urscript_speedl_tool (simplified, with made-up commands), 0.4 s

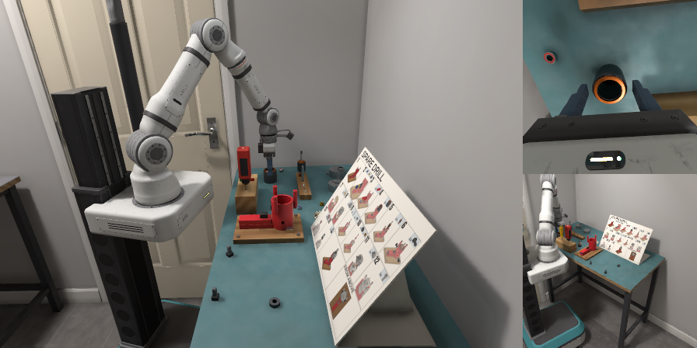R 9 508 1229, -1 100 0, -3 0 -100, 71. Camera 564, -2 39 92, 100 5 0

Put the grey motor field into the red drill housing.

speedl(in_tool([0.000, 0.000, 0.001, 0.00, 0.00, 0.00]), a=5)
rq_move(158)
